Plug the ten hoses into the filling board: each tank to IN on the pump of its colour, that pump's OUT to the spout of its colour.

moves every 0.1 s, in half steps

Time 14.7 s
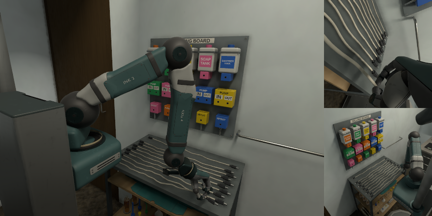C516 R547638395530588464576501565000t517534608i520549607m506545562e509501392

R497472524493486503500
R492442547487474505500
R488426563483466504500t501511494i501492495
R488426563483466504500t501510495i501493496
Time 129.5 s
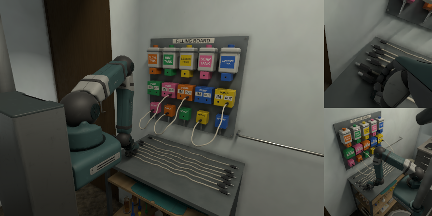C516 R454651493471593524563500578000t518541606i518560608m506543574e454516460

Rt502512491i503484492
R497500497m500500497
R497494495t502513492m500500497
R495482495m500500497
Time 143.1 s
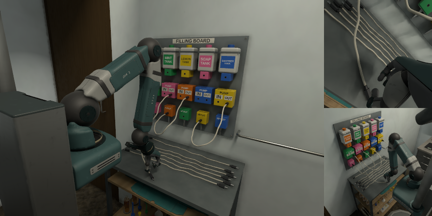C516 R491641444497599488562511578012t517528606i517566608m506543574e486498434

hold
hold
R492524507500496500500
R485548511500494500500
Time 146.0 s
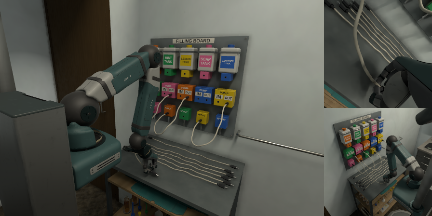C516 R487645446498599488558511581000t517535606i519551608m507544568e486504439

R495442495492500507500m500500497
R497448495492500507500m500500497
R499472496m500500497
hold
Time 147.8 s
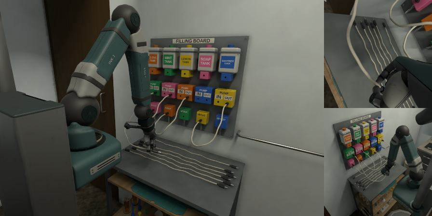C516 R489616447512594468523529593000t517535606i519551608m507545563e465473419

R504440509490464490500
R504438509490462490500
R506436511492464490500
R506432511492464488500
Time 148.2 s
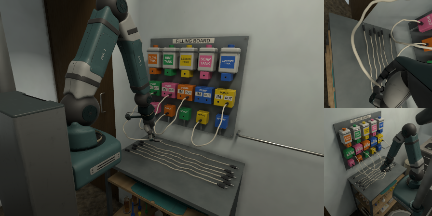C516 R490603449528590467500534594000t517535606i519551608m507545563e457466409

R509430514492464488500
R509428514492464488500
R511426515492464488500
R513424517492464488500
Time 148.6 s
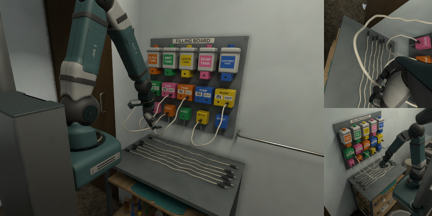C516 R493588453544586472478540589000t517535606i519551608m507545563e448461398

R513424517490464490500
R515426517490464490500
R518432522490464490500
R524438530490464490500
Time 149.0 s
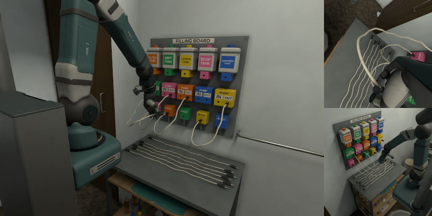C516 R495574456555581479462547580000t517535606i519551608m507545563e442459390

R533454544490464490500
R544472561490464492500
R555496577489468494500t501508496i502491494
R559516588488474497500t501510495i502489493
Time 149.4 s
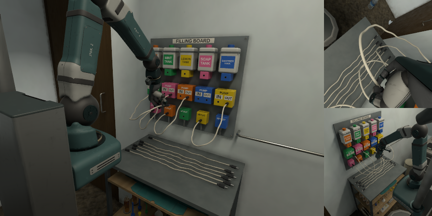C516 R505566469565575490445556562000t517535606i519551608m507545563e447461398

R559536588490484500500t502511494i503488492
R557548586491490502500t502513493i503487491
R554558581493496503500t502514492i503486490
R551568576493500505500t502516492i504485489
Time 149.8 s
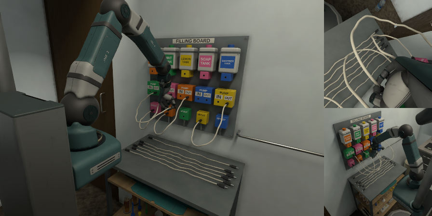C516 R517575487565575490439560552000t517535606i519551608m507545563e460470418

R549578568
R548582562498502502500t502515492
R542574550
R533562538
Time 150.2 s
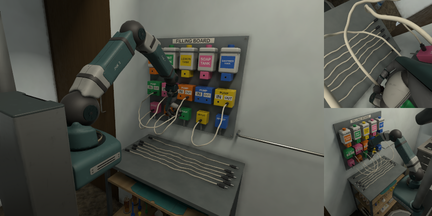C516 R526589499563576486438560551000t518535606i519551608m507545563e471486433

R518538520
hold
Rt502512494i503488492
Rt501507497i502491495m500501499
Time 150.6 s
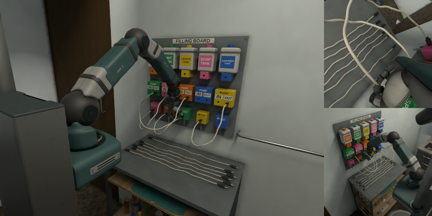C516 R529596502563576487439560551000t518535606i519551608m507545563e474490436

Ri502492495
hold
Rm500500501
hold
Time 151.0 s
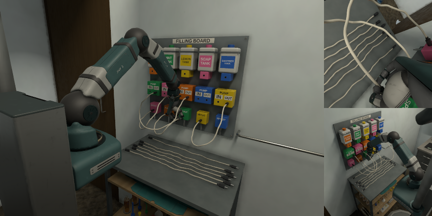C516 R529596502564576487439560551000t517535606i519551608m507546562e473490436

hold
hold
hold
hold
R502500502508496493500
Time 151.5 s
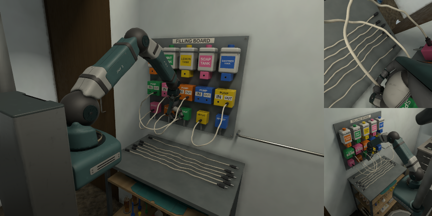C516 R529596502564576487439560551000t517535606i519551608m507546563e473490436

R503500505515490487500
R502498502518488483500
R502498502516488483500
R502500502510492490500
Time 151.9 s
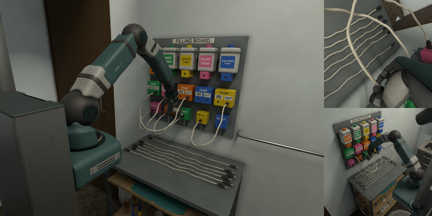C516 R530595504572570500441561553000t517535606i519551608m507546563e472486433

hold
hold
hold
R501498504
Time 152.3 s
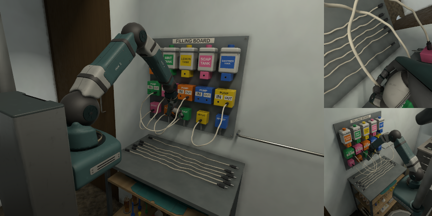C516 R530595504573568502441561554000t517535606i519551608m507546563e471485433

R504500509
R506500511
R508500512
hold
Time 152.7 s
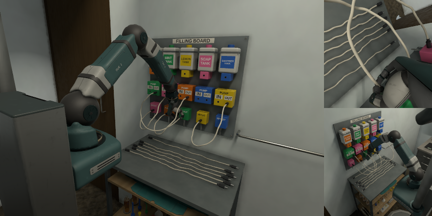C516 R531595506573569502441561554000t517535606i519551608m507546563e472487434

hold
Rt501509496i502490494
Rt501510495i502489493
Rt502513493i503487491
R503502503491498504500t502514493i503486490
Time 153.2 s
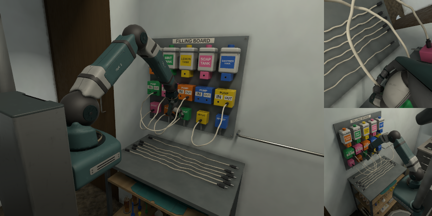C516 R531595506573569502441561554000t518535606i520551608m507546563e472487434

R505506507484496509500t502515492i503484489
R509506514
R514502521495498503500
R515500524
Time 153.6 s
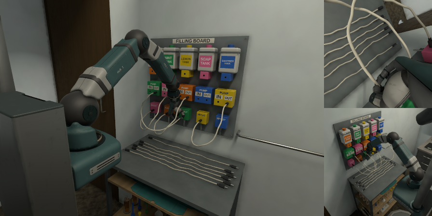C516 R532596508570572498438562548000t518535605i520550607m507546563e474491437

R516498522i503485490
R517500524
R519502525
R519500527
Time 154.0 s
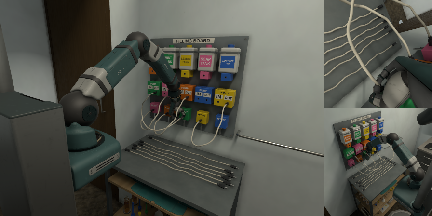C516 R533596509570572498437562547000t518535605i520550607m507546563e475493438

R513498523
R513496523
R514496521
R509496516
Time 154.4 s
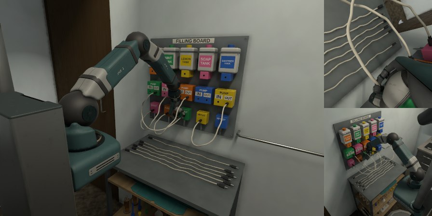C516 R533596509570572498437562547000t518535605i520550606m507546563e475493439

R506498510
R503500505
R502500498
R502500500
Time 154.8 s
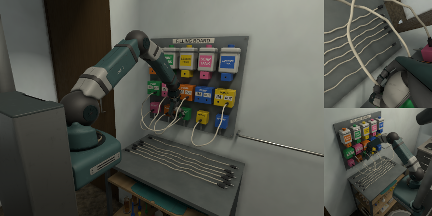C516 R533596509570571499438562548000t518535605i520550607m507546563e474491438

hold
hold
hold
Rt501511495i502491493m500499502
R504500501t500503499i500502498m499499506
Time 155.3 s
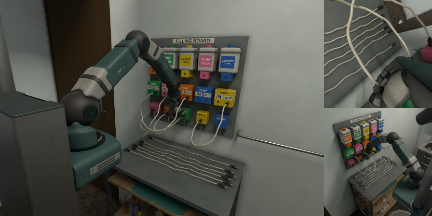C516 R532596509570572498438562547000t518535605i519551607m507545563e474491438

R502500502t500498501i499510500m499499507
Rt500497501i498511500m500499504
Rt500496502i499509501m500500502
Ri500503501m500500502
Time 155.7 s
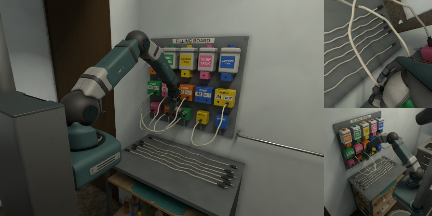C516 R533596509570572498438562547006t518532606i518562607m506544569e474492438

Rt500499500
R498498498i500499500m500500504
R483486492500498500500t500501500
R467470483t500501500
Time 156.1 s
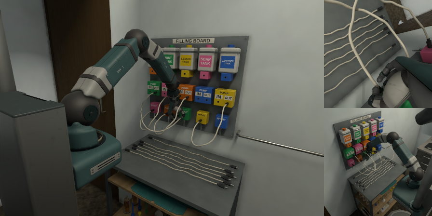C516 R531594508570572499437562547006t518532607i518562608m506544574e473490437

R455450460502500500500m500500501
R454436439502504500500
R457430425502508502500
R464432419502510502500
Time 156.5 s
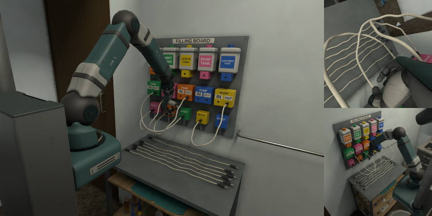C516 R521582495570572498439561550006t518532607i518562608m506544574e465477426

R470436414503516503500
R477440407503520503500
R487450401505526505500
R496460397505532505500
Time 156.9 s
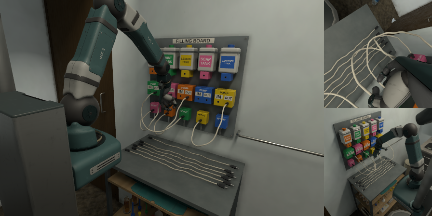C516 R516570476567573490446558561006t518532607i518562608m506544574e456466409

R503472398505536505500
R509478402505538505500
R512484404505540505500
R514486407505540505500
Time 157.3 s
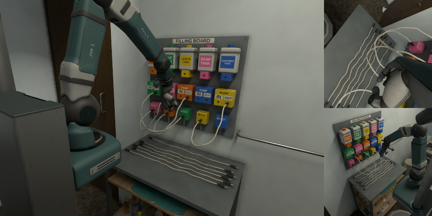C516 R517566458561576478460553575006t518532607i518562608m506544574e449461396

R513488411507540504500
R517488414507538504500
R521494421505538503500
R528504428505538503500
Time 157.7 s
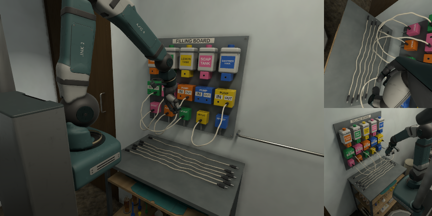C516 R519564439550579465484548586006t518532607i518562608m506544574e444459388

R535514434508538502500
R542520439508538500500
R549528445511538498500
R554536450511538498500
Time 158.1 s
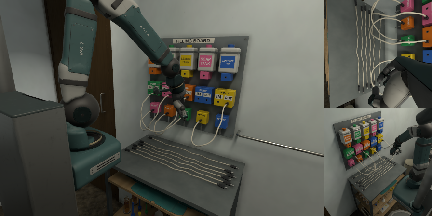C516 R527569427539582458509541591006t518532607i518562608m506544574e446459387

R557544453511538498500
R561546454511536498500
R563548454511536496500
R563548452511536494500
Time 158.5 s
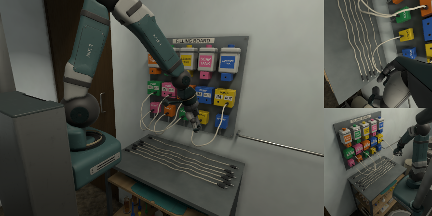C516 R539579418528585456534534588006t518532607i518562608m506544574e457462390

R563550452511536494500
R565552455513536495500
R567562457514536493500
R563574463514532491500
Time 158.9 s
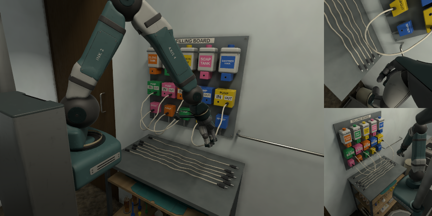C516 R552591409520588458557524578006t518532607i518562608m506544574e472467392

R556588477513526488500
R546598496513518488500
R534606513511510486500
R525608526509504486500
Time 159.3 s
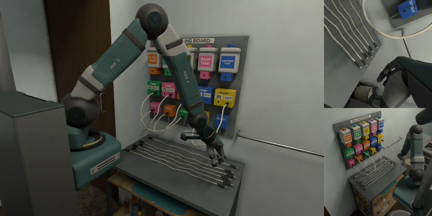C516 R561612408523590463568513572006t518532607i518562608m506544574e490479394

R521608535509500486500
R523602544509498488500
R529594555508496490500
R537584565506492491500
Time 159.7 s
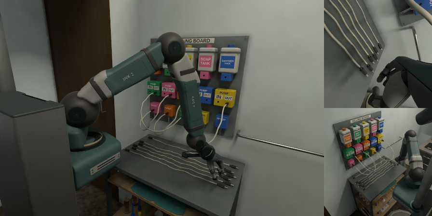C516 R566630416529590468568504573006t518532607i518562608m506544574e505497401

R537566567504490493500
R532548562501490494500
R518526541
hold
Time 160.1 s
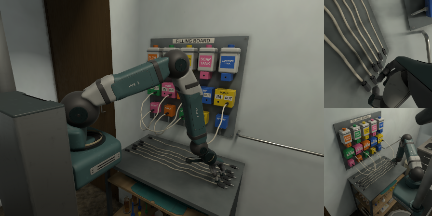C516 R573641427534589471564501577006t518532607i518562608m506544574e510509407

hold
hold
hold
R500500502500500500500
R500500502
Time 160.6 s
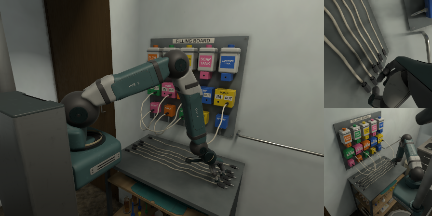C516 R573641427534589471564501577006t518532607i518562608m506544574e510509408

hold
hold
hold
R492524507500498500500
R484548509
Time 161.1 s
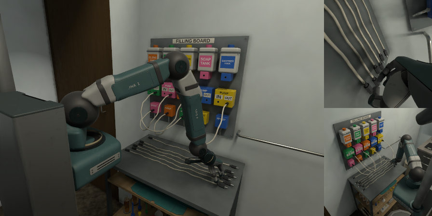C516 R572644428534590471563501578006t518532607i518562608m506544574e510510408

R480554506500498500500
R484540501
R490520498
hold
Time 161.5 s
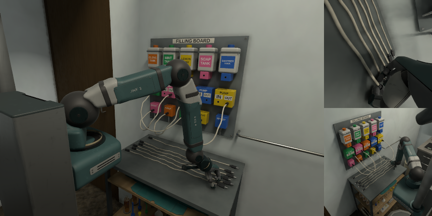C516 R569650428535589472563500578006t518532607i518563608m506544574e512517410

hold
hold
Rt500504500i501495500
hold
Ri501495500
